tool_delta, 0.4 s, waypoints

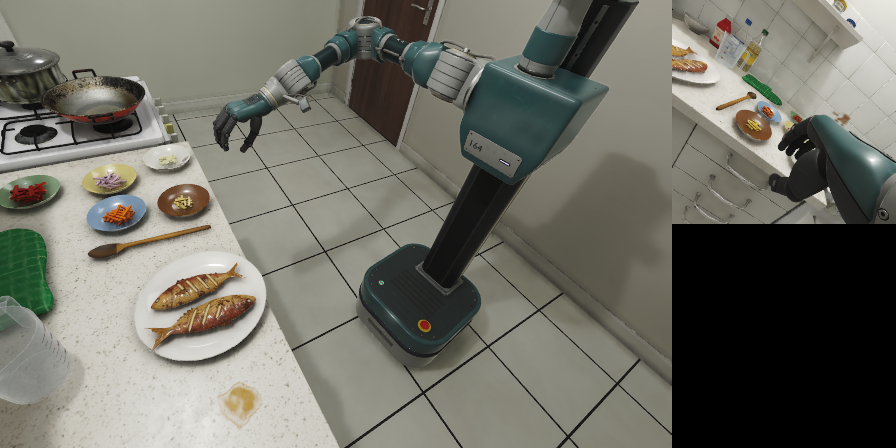R -200 471 704, -33 91 -25, -73 -41 -54, 35, tips 15 22 124, 21 71 125, 4 72 126, -12 72 122, -28 74 109. Camera 783, 9 71 70, 99 -12 0

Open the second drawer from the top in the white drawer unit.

R499456598500500500499t500500500i500500500m500500499r500500500l500500500
